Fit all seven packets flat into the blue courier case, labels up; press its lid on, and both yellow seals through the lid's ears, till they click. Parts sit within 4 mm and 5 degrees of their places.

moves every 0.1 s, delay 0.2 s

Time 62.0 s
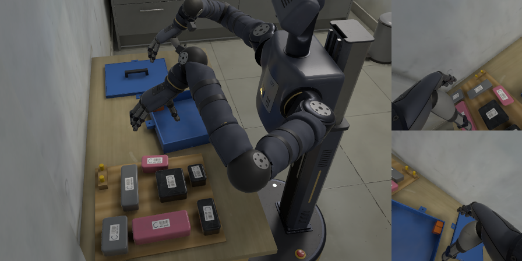C543 R475694560500600500401500486096t515488623i521606624m504606625r487607622l472604602e531681629 L475675448500600500599500515096t515512623i521394624m504394625r487393622l472396602e532652382

hold
B500500503
B500500510
B500500520
B500500530
R500500498 L501500498 B500500539
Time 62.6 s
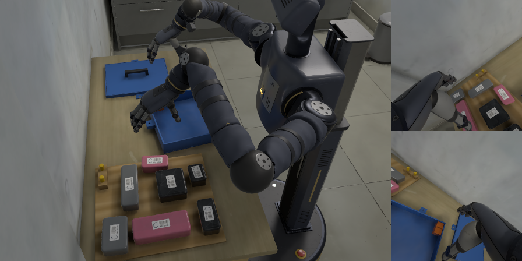C543 R473694558500600500401500484096t515488623i521606624m504606625r487607622l472604602e530681628 L476675446500600500599500517096t515512623i521394624m504394625r487393622l472396602e533652381

B500500547
B500500555
R500499499 B500500562
B500500567
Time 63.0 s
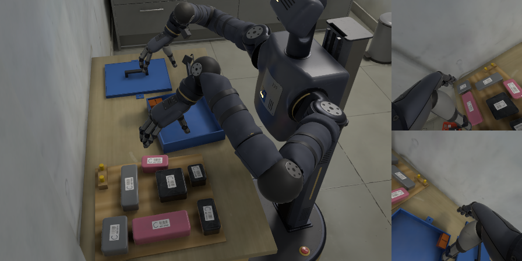C543 R467694542500600500404500471096t515488623i521606624m504606625r487607622l472604602e515681620 L484675431500600500596500529096t515512623i521394624m504394625r487393622l472396602e547652375

B500500572
L501500499 B500500575
B500500578
B500500579
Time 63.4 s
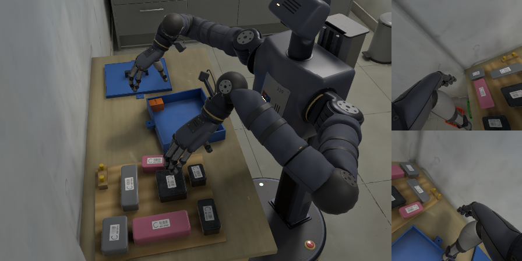C543 R462694514500600500412500452096t515488623i521606624m504606625r487607622l472604602e493681601 L501675410500600500587500549096t515512623i521394624m504394625r487393622l472396602e574652368

B500500579
R500500500 B500500578
B500500576
B500500572
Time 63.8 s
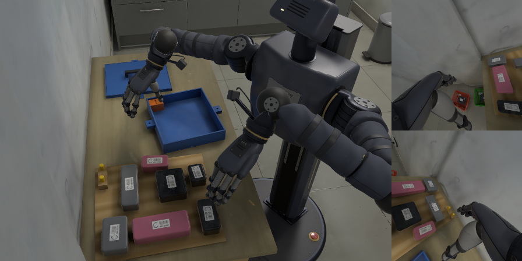C543 R462694482500600500427500432096t515488623i521606624m504606625r487607622l472604602e472681574 L526675390500600500573500568096t515512623i521394624m504394625r487393622l472396602e607652368

B500500566
B500500560
R500500501 B500500553
B500500546
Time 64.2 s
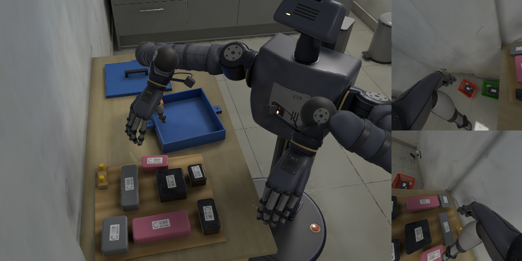C543 R468694457500600500441500419096t515488623i521606624m504606625r487607622l472604602e458681546 L549675380500600500559500581096t515512623i521394624m504394625r487393622l472396602e636652374

L499500500 B500500537
B500500528
R499500501 L499500501 B500500519
L499499501 B500500509
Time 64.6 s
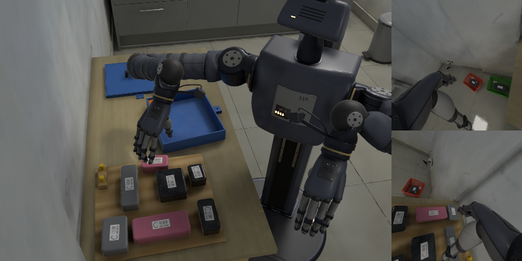C543 R477694439500600500454500411096t515488623i521606624m504606625r487607622l472604602e453681526 L568675374500600500545500589096t515512623i521394624m504394625r487393622l472396602e654652382

R499500502 L498499501 B494500502
B481500499
B466500499
B455500499
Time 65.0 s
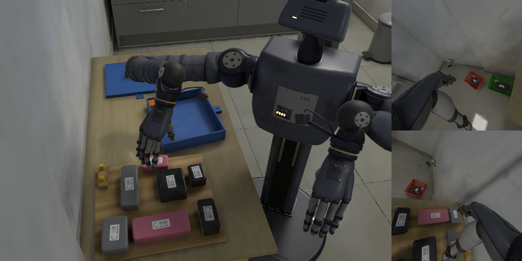C543 R479694437500600501456501410096t515488623i521606624m504606625r487607622l472604602e453681522 L571675375500600500543499590096t515512623i521394624m504394625r487393622l472396602e658652385

R503497504 B450500499
B454500499
B465500500
B480500500
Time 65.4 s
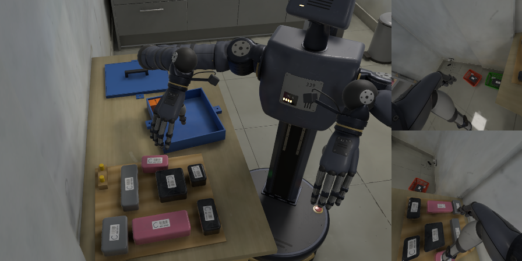C543 R488693457500600500456500410096t515488623i521606624m504606625r487607622l472604602e461681539 L580674394500600500543500590096t515512623i521394624m504394625r487393622l472396602e665652401

B494500498
B500500491
B501500481
B500500470
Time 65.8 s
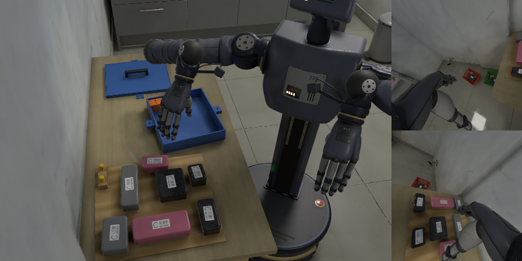C543 R490694464500600500456500410096t515488623i521606624m504606625r487607622l472604602e465681549 L582674400500600500544500590096t515512623i521394624m504394625r487393622l472396602e669652410

R500499503 B500500460
B500500452
L499500500 B500500445
R499500500 B500500438
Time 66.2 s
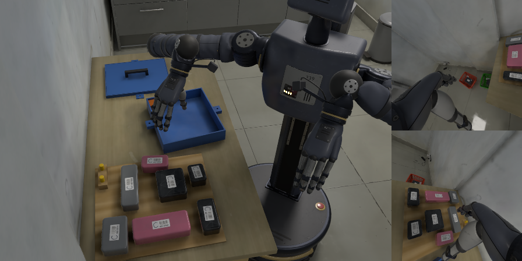C543 R484694475500600500447500415096t515488623i521606624m504606625r487607622l472604602e468681560 L570674403500600500553500585096t515512623i521394624m504394625r487393622l472396602e659652405

L499500501 B500500432
R500500502 B500500427
B500500424
B500500422
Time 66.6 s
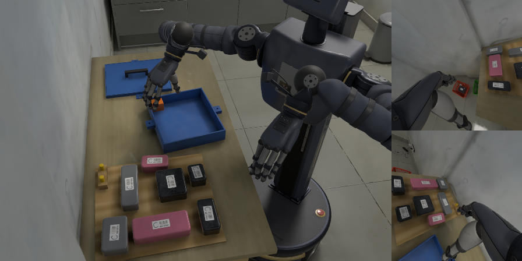C543 R476694500500600500431500427096t515488623i521606624m504606625r487607622l472604602e476681586 L546675413500600500568500573096t515512623i521394624m504394625r487393622l472396602e635652397

B500500421
B500500421
B500500423
B500500427
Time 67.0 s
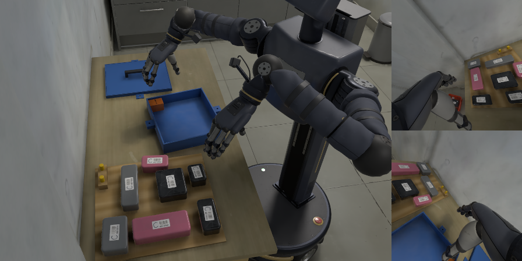C543 R474694532500600500416500446096t515488623i521606624m504606625r487607622l472604602e494681615 L520675430500600500584500555096t515512623i521394624m504394625r487393622l472396602e603652393

B500500431
B500500436
B500500443
B500500451
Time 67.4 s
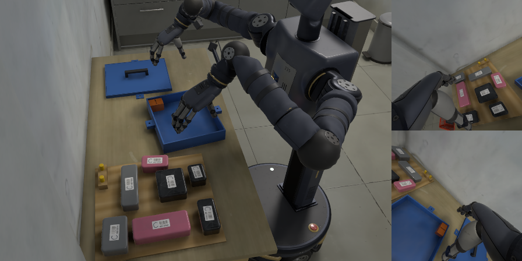C543 R478694561500600500406500466096t515488623i521606624m504606625r487607622l472604602e517681637 L500675451500600500594500535096t515512623i521394624m504394625r487393622l472396602e573652397

B500500459
B500500468
R500499498 L501500498 B500500478
B500500488
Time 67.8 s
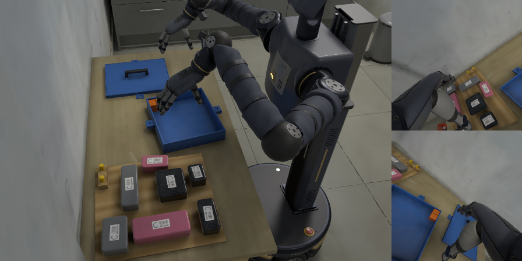C543 R484694579500600500402500479096t515488623i521606624m504606625r487607622l472604602e535681650 L491675467500600500598500521096t515512623i521394624m504394625r487393622l472396602e553652404

R500500498
hold
hold
hold
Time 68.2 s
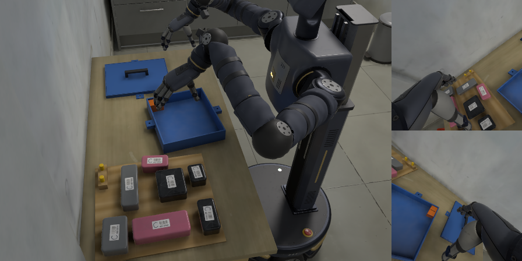C543 R485694582500600500402500483096t515488623i521606624m504606625r487607622l472604602e540681653 L489675471500600500598500518096t515512623i521394624m504394625r487393622l472396602e548652406

R502500508 L499508498
R505500518 L498518494
R509500532 L497532490
R512499543 L495544486
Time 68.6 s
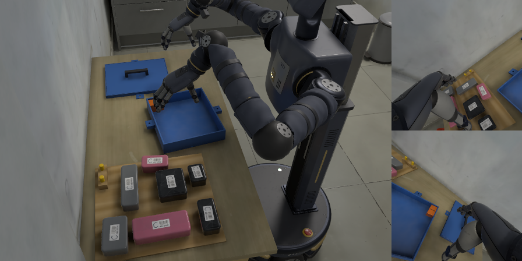C543 R486694584500600500402500482096t515488623i521606624m504606625r487607622l472604602e541680653 L488677470500600500598500518096t515512623i521394624m504394625r487393622l472396602e548653406

R514499550e582445513 L495551484
R515499553e579450501 L494553483
R515499555e568465493 L493554483500499500500
R514500554 L493554483
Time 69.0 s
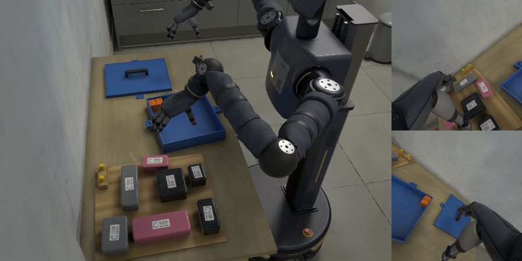C543 R491694604500600500402500482096t515488623i521606624m504606625r487607622l472604602e569663661 L486697464500600500598500518096t515512623i521394624m504394625r487393622l472396602e552663401

R512500550 L493554484e511521494
R511500542 L493553485e510520495
R508500530e518501496 L494549486e508518495
R505500518 L496543488
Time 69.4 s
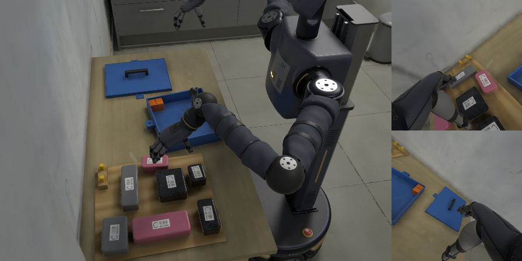C543 R497694626500600500402500483096t515488623i521606624m504606625r487607622l472604602e594652658 L483721456501600500598499519096t515512623i521394624m504394625r487393622l472396602e557674397

R502500509 L497530491
L498518495
L499509498
L500503500
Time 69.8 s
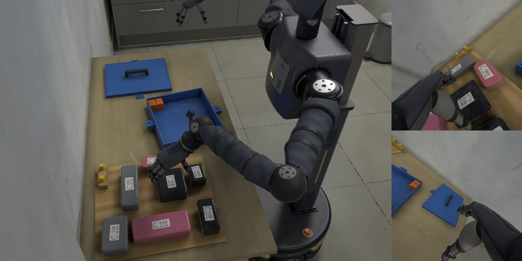C543 R499694633500600500402500482096t515488623i521606624m504606625r487607622l472604602e600652657 L482737452501600500598499519096t515512623i521394624m504394625r487393622l472396602e560681396

hold
hold
L501509500
L501518500
L499522500
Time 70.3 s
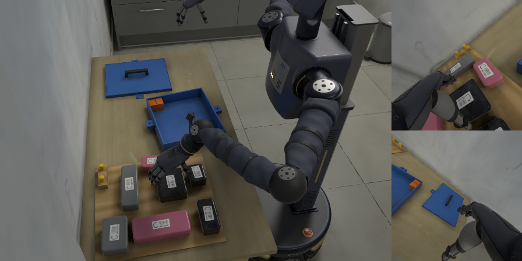C543 R499694633500600500402500483096t515488623i521606624m504606625r487607622l472604602e599652657 L481739452500600500598500519096t515512623i521394624m504394625r487393622l472396602e560682396

L498520499
L498513499
L500506500
L500503500
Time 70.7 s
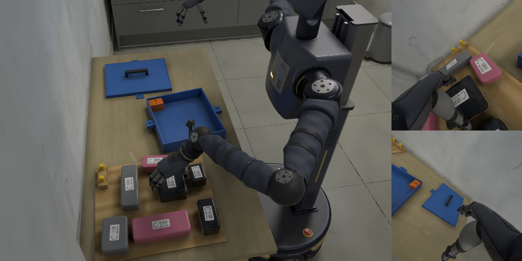C543 R499694633500600500402500483096t515488623i521606624m504606625r487607622l472604602e599652657 L481747451500600500598500519096t515512623i521394624m504394625r487393622l472396602e560686397

L499502500
hold
L500501500
hold
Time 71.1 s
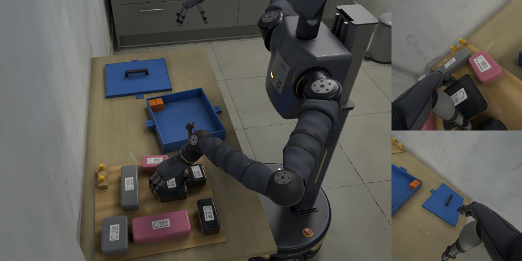C543 R499694633500600500402500483096t515488623i521606624m504606625r487607622l472604602e599652657 L481749451500600500598500519096t515512623i521394624m504394625r487393622l472396602e559687397

hold
hold
Lt500492501i500508501m500508500r500508500l500506503
Lt500488501i500512501m500512500r500512500l500509505
Lt500501500i500507501r500511500
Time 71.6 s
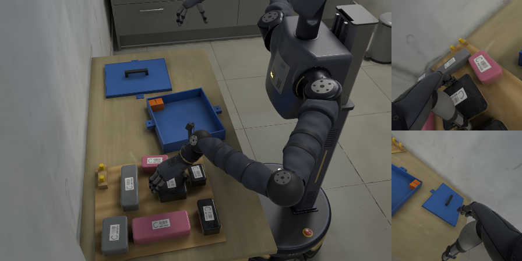C543 R499694633500600500402500483096t515488623i521606624m504606625r487607622l472604602e599652657 L481750451500600500598500519096t515512623i521395624m504394625r487393622l472396602e559687397

Lt500491502i500502501m500498500r500501500l500502501
Lt500477504i500506502m500498500r500501500
Lt500462504i500511503m500500501r500501500
L500496500i499515503m500507501r500504501
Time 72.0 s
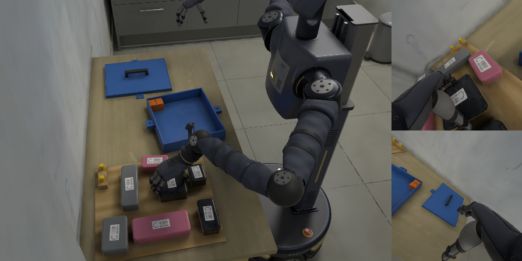C543 R499694633500600500402500483096t515488623i521606624m504606625r487607622l472604602e599652657 L481749451501600500598500519096t515511623i521401626m504401625r487402621l472404606e559687397

L499487500t500469502i499519503m500510501r500506501
L500474504500502501500t500472501e499485498
L503460512500505501500r501507501
L506462526500510500500t500469502i500518503m501508500
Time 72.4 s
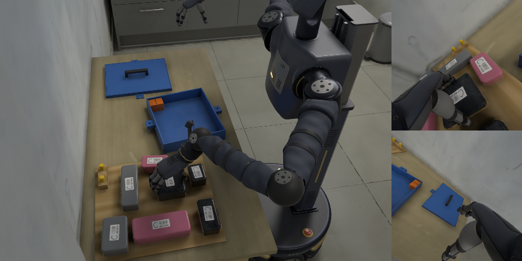C543 R498694633500600500402500483096t515488623i521606624m504606625r487607622l472604602e599652657 L481746452501600500598499518092t516506625i521398625m504399626r487399621l472403606e559686397

L509477544500517500500
L510491555500521500500
L510497558500522500500
L511499559500523500500e472500521
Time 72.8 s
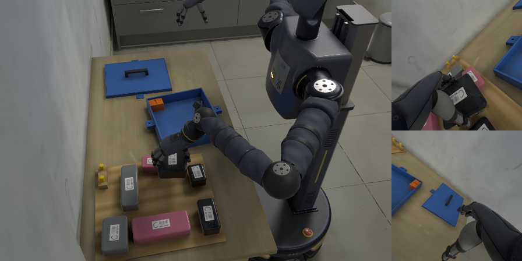C543 R499694633500600500402500483096t515488623i521606624m504606625r487607622l472604602e599652657 L484733466500600500600500499092t516507625i521399626m504400626r488400621l472403606e556680398

R500499499 L512500558500523500500e472500523
L512499557500522500500e472500525
R500500500 L511499558501522500500e472501528
L511499559501522500500e472501531
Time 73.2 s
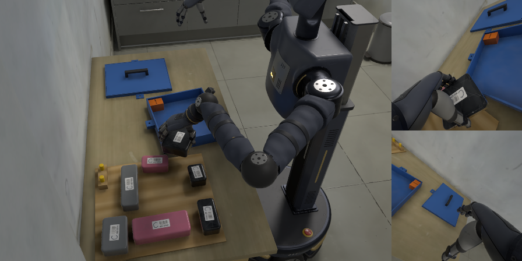C543 R499694633500600500402500483096t515488623i521606624m504606625r487607622l472604602e599652657 L488733492500600499594500465092t516507625i521399626m504400626r488400621l472403606e544681407

L511500558500522500500e473503534
L511500558500523500500e474501537
L511499558501523500500t499469502e476500540
L511499558501522500500e478500543
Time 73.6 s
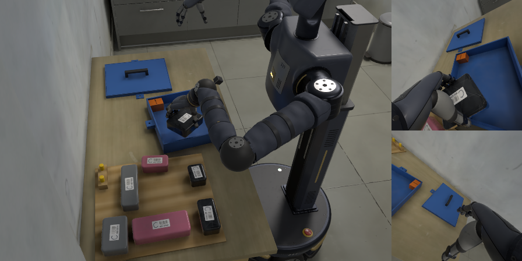C543 R498694633500600500402500483096t515488623i521606624m504606625r487607622l472604602e599652657 L493733518500600499576500435092t516507625i521399626m504400626r488400621l472403606e531681421

L512500558501522500500e481501544
L511501555501521500500e484500545
R501500500 L510502550501519500500
L508503539500515500500
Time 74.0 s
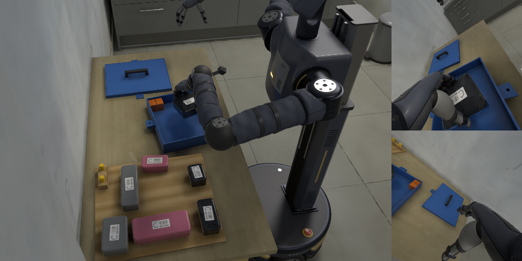C543 R498694633500600500402500483096t515488623i521606624m504606625r487607622l472604602e599652657 L498733544500600500549500413092t515507625i521399626m504400626r488400621l472403606e521681440

L505505525500510500500
L502505513501505501500
hold
L500499500501500500500
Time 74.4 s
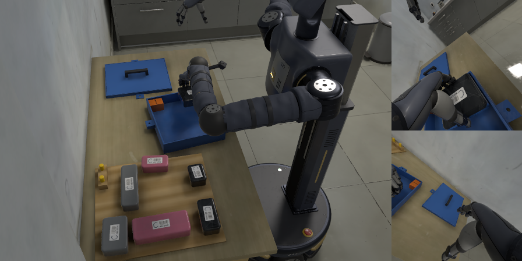C543 R499694633500600500402500483096t515488623i521606624m504606625r487607622l472604602e599652657 L500735559500600499531499405092t515507625i521399626m504400626r488400621l472403606e517682456

hold
hold
R500500500 L498501498
L497502497500499500500
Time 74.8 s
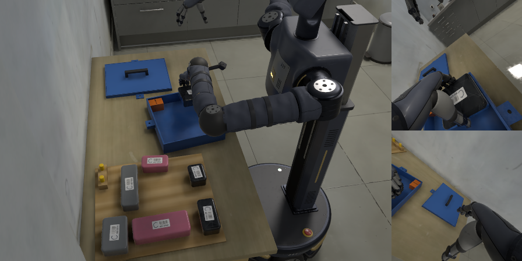C543 R499694633500600500402500483096t515488623i521606624m504606625r487607622l472604602e599652657 L500735560500600500530500405092t515507625i521399626m504400626r488400621l472403606e517683457

L498504498
L499508499
L500516500
L501522500
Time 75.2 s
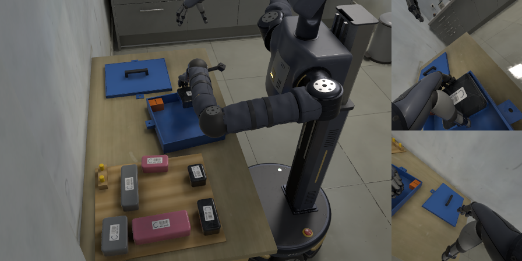C543 R499694633500600500402500483096t515488623i521606624m504606625r487607622l472604602e599652657 L499737559500600500531500405092t515507625i521399626m504400626r488400621l472403606e517684456

L501524500
L500521499
L500514499
L500507500
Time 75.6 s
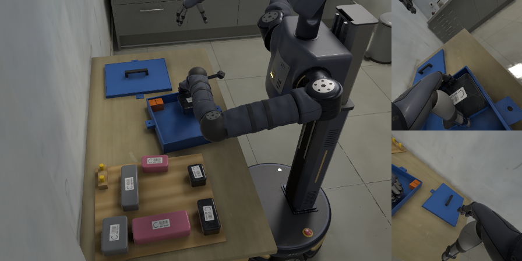C543 R499694633500600500402500483096t515488623i521606624m504606625r487607622l472604602e599652657 L500747559500600500531500405092t515507625i521399626m504400626r488400621l472403606e518689457

L500502500
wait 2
L500500500t499478502i500513502m500506500r500505501
L500500500502500501500t500493501i500504501m500502500r500502500
L501496499506500502500t500501500i500499500m500499500r500499500l500499500
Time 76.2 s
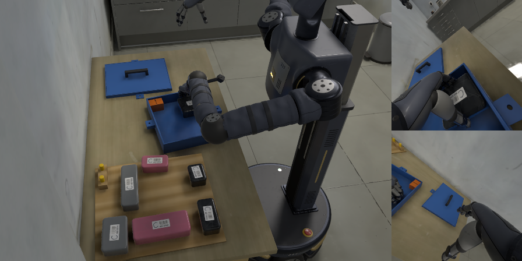C543 R499694633500600500402500483096t515488623i521606624m504606625r487607622l472604602e599652657 L499750559500600500531500405092t515507625i521399626m504400626r488400621l472403606e518692457

L502491497510500503500t500501500i500497500m500497500r500497500l500498499e504504483
L501490498512500504500t500501500i500497499m500496500r500496500l500498499
L500492502511500504500t500501500l500497498
L497496511507500502500r500497500l500495498
